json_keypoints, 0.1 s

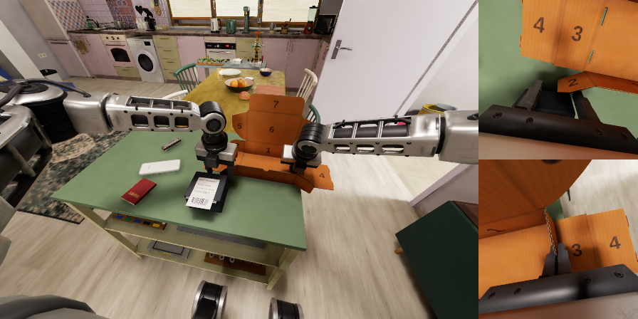R 557 -100 17, 43 -1 -91, -2 -100 0, 2. L 455 146 41, 6 0 -100, -5 -100 0, 60. Base. Camera 119 16 433, 72 14 -68, 19 -98 0
{"right": {"points": [506.3, -98.7, 126.0, 557.6, -88.5, 17.4, 557.1, -110.8, 17.4]}, "left": {"points": [448.5, 146.0, 160.8, 453.2, 106.2, 40.9, 457.4, 185.6, 41.0]}, "base": [0.0, 0.0, 0.000]}

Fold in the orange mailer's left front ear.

{"right": {"points": [507.1, -100.7, 106.1, 556.2, -90.6, -3.5, 555.7, -113.8, -3.4]}, "left": {"points": [472.7, 162.6, 147.0, 477.2, 122.7, 27.1, 481.4, 202.1, 27.2]}}
